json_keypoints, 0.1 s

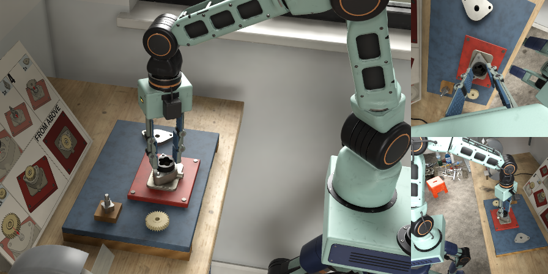R 455 66 1011, 0 0 -100, -82 -57 0, 39. Camera 212 973 1776, 14 -78 -61, -98 -20 4
{"arm": {"points": [455.0, 66.5, 1131.1, 479.2, 83.1, 1011.2, 431.0, 49.9, 1011.1]}}

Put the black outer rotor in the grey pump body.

{"arm": {"points": [455.0, 66.8, 1127.3, 463.4, 72.5, 1007.3, 446.9, 61.2, 1007.3]}}
